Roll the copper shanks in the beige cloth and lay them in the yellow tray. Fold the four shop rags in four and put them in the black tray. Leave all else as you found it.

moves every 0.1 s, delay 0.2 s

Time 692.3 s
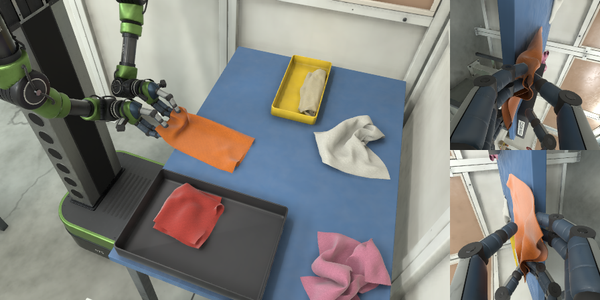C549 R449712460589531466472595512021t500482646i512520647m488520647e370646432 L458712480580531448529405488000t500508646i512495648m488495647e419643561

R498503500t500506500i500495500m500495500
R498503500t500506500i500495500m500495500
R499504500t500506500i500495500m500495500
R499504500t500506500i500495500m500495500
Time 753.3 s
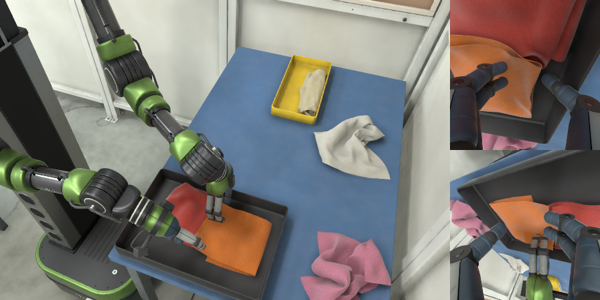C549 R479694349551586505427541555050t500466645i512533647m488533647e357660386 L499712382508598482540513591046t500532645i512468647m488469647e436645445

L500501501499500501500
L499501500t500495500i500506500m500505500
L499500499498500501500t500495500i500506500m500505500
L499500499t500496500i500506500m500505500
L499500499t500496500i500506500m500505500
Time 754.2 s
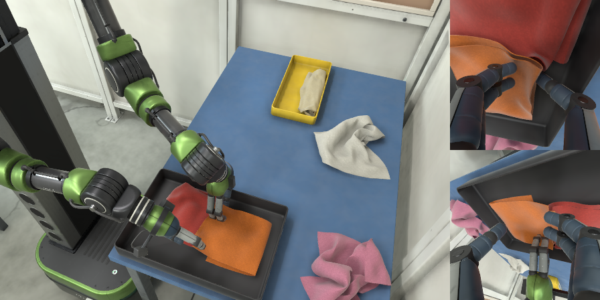C549 R479694349551586505427541555050t500466645i512533647m488533647e357660386 L498713381507598480539516591024t500522645i512482647m488480647e436645445

L499500498498501500500t500496500i500506499m500505500
L498500499t500496500i500506500m500505500
L498500499498500501500t500496500m500505500
L498500499t500496500i500505500m500505500
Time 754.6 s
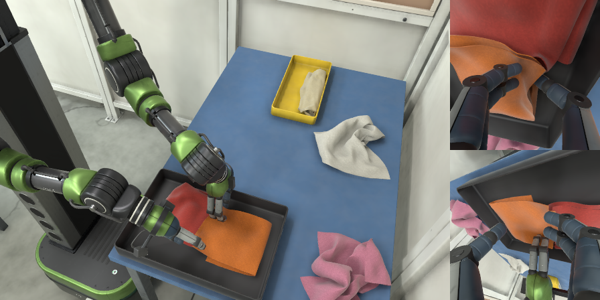C549 R479694349551586505427541555050t500466645i512533647m488533647e357660386 L498713380506597478540517590013t500517645i512488646m488486647e436645445

L499500499499500501500t500496500i500506500m500505500
L499501498499500501500t500496500m500505500
Lt500496500i500506500m500506500
L498501498498500500500t500495500i500506499m500506499
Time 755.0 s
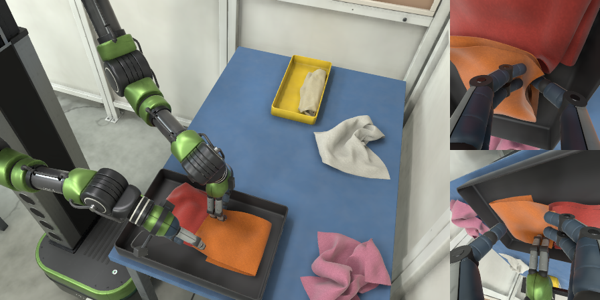C549 R479694349551586505427541555050t500466645i512533647m488533647e357660386 L498714380505597477540519590003t500513645i512494647m488491647e436645445

Lt500499499m500507499
Lt500494497i500506497m500506497
Lt500485493i500512494m500512494
Lt500477489i500518491m500517491
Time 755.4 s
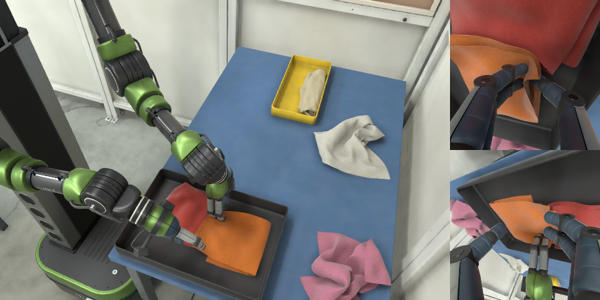C549 R479694349551586505427541555050t500466645i512533647m488533647e357660386 L497714379505597476540521589001t500513646i512496648m488494648e436645445

Lt500475488i500519490m500518491
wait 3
L500497501499500501500
L501495502498501502500
L501492502496501503500
L502489503495501503500t500476487
L502487503493501503500
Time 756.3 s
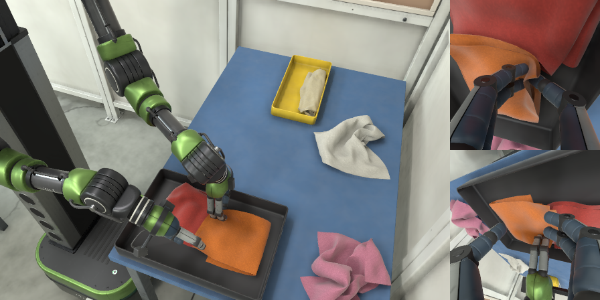C549 R479694349551586505427541555050t500466645i512533647m488533647e357660386 L497713379504597475540522589000t500512646i512496647m488496647e436645446

L503487503493501503500
L502488502493501504500
L502489502493501504500
L502491502493501504500
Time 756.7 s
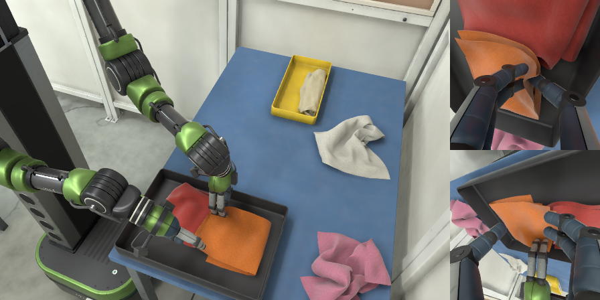C549 R479694349551586505427541555050t500466645i512533647m488533647e357660386 L498710380500595469540529587000t500512646i512496648m488496646e436646448

L502493501493501504500
L502495501493501504500
L502495501493501504500
L501496501493501504500
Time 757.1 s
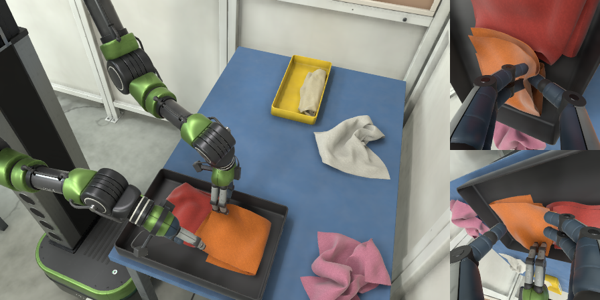C549 R479694349551586505427541555050t500466645i512533647m488533647e357660386 L499707380495592462539537584000t500512646i512496648m488496646e437647451

L501496501493501504500
L501496501493501504500
L502496501493501503500
L501496501493501503500
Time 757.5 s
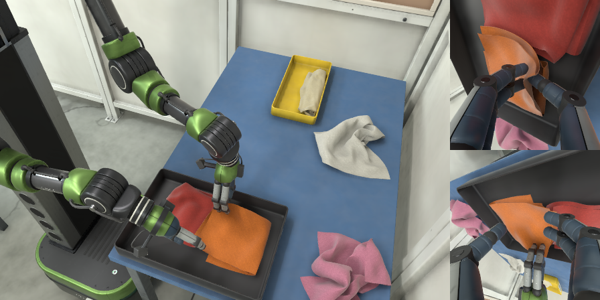C549 R479694349551586505427541555050t500466645i512533647m488533647e357660386 L499706379491589455538545580000t500512646i512496648m488496646e437648453

L502497501493500504500
L501497501493500504500
L501497501494501504500
L501496501494501504500
